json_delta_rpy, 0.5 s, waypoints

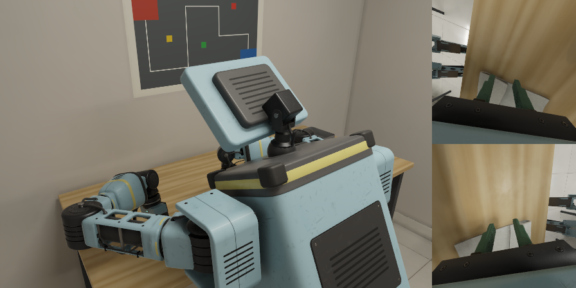R 476 -153 63, -33 -4 -94, -94 -12 33, 39. L 458 199 65, -34 -4 -94, 93 11 -34, 39. Base. Camera -377 532 779, 76 -52 -39, -57 -82 -2

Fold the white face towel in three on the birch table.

{"right": {"position": {"x": 34.1, "y": 1.5, "z": 19.6}, "rotation": {"roll": 1.1, "pitch": -10.9, "yaw": -0.1}, "grip": 0.38}, "left": {"position": {"x": 20.8, "y": 4.5, "z": 18.4}, "rotation": {"roll": 1.1, "pitch": -10.9, "yaw": -0.1}, "grip": 0.38}, "base": {"forward": 0.1, "left": -0.1, "turn_left": 0.0}}
